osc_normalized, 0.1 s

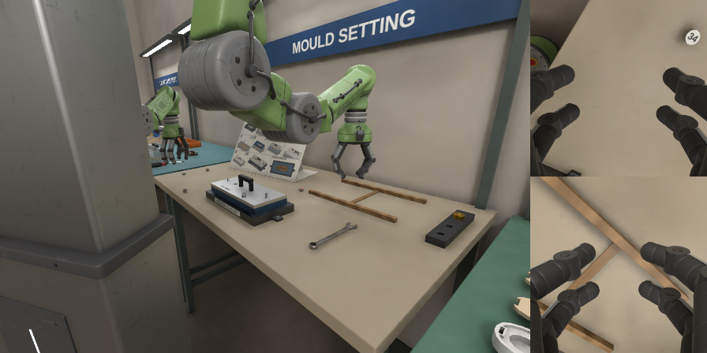R 452 -374 111, 0 1 -100, -17 99 1, 35, tips 19 -26 147, 18 26 146, -18 25 146, -18 -26 146. L 583 338 100, 0 0 -100, 100 2 0, 70, tips 18 43 147, 18 -43 147, -18 -43 147, -18 43 147. Base. Camera -314 -347 325, 91 29 -29, 29 -96 -3

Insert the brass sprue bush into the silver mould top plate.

[-0.064, -0.168, -0.025, 0.002, -0.002, -0.125, 0.44, 0.000, 0.000, 0.000, 0.000, 0.000, 0.000, 0.000, 0.000, 0.000, 0.000, 0.000, 0.000, 0.000, 0.000, 0.000, 0.000, 0.000, 0.000, -0.11, 0.000, 0.000, 0.000, 0.000, 0.000, 0.000, 0.000, 0.000, 0.000, 0.000, 0.000, 0.000, 0.000, 0.000, 0.000]
